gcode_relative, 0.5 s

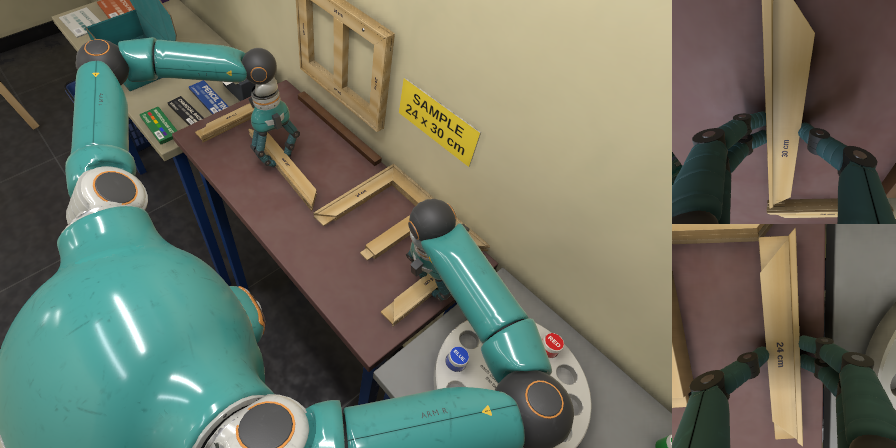R 512 -121 23, 19 -3 -98, 1 -100 3, 29, tips 0 -24 145, 12 22 146, -12 22 146. L 468 355 21, 0 -15 -99, 100 -8 1, 30, tips 0 23 145, 12 -23 146, -12 -23 146. Base. Camera 65 -372 863, 37 46 -81, 79 -62 0

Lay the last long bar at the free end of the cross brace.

T1 G91 G1 X7.2 Y0.6 Z-0.2 A0.0 B0.0 C0.0 S14.6
T2 G91 G1 X0.0 Y0.0 Z0.0 A0.0 B0.0 C0.0 S14.4
T2 M100 (index) 0.0 2.0 -1.1
T2 M100 (middle) 0.0 2.0 -1.2
